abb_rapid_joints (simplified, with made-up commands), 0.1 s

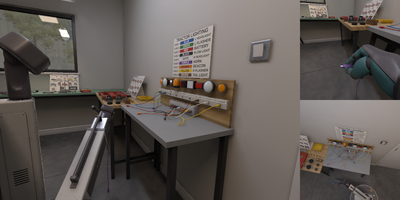R joints -55 117 70 24 -66 22, 320 591 709, -38 49 -79, 70 71 10, 0, tips 16 39 122, 23 59 122, 7 33 70, -8 28 64, -17 31 56. Torso joints 100. Base. Camera 29 -493 1074, 56 81 -17, 82 -57 2
MoveAbsJ [-55.4,116.6,70.4,23.8,-66.0,22.0], v10, fine, tool0;
g_MoveTo 0.0;
Set_thumb [15.8,39.0,121.7];
Set_index [22.9,59.1,122.2];
Set_middle [6.6,32.8,70.3];
Set_ring [-7.7,28.4,64.0];
Set_little [-16.6,31.4,56.1];
Set_torso [100.3];
Set_base [0.0,0.0,0.0];

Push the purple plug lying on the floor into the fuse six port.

MoveAbsJ [-56.6,122.0,86.3,17.2,-68.5,30.4], v800, fine, tool0;
Set_thumb [19.9,56.7,113.9];
Set_index [19.7,40.6,114.9];
Set_middle [6.6,32.2,70.7];
Set_ring [-7.9,28.2,63.4];
Set_little [-16.5,31.3,56.7];
